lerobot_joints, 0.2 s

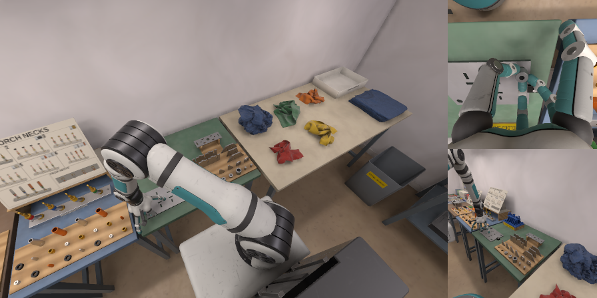R joints -40 55 100 0 25 5, 462 332 832, 0 0 -100, 82 57 0, 18, tips 0 -20 145, 89 -29 145, 9 12 146, -9 12 146, -89 -29 145. Torso joints 793. Base. Camera 9 153 1733, 54 -30 -79, -48 -88 0
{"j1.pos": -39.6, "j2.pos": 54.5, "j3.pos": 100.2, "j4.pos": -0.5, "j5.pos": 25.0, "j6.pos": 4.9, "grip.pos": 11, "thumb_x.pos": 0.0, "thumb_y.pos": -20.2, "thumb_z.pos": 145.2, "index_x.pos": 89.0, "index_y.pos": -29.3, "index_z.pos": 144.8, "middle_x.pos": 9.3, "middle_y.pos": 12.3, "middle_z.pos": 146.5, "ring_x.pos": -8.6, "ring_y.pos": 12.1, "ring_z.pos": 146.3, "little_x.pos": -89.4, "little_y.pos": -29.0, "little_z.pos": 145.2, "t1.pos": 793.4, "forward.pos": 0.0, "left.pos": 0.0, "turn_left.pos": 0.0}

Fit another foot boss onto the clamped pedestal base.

{"j1.pos": -39.5, "j2.pos": 55.5, "j3.pos": 99.6, "j4.pos": -0.5, "j5.pos": 24.5, "j6.pos": 4.9, "grip.pos": 2, "thumb_x.pos": 0.0, "thumb_y.pos": -13.5, "thumb_z.pos": 142.4, "index_x.pos": 88.6, "index_y.pos": -29.2, "index_z.pos": 145.0, "middle_x.pos": 4.8, "middle_y.pos": 6.8, "middle_z.pos": 142.8, "ring_x.pos": -4.5, "ring_y.pos": 7.8, "ring_z.pos": 143.2, "little_x.pos": -89.1, "little_y.pos": -28.8, "little_z.pos": 145.3, "t1.pos": 793.4, "forward.pos": 0.0, "left.pos": 0.0, "turn_left.pos": 0.0}
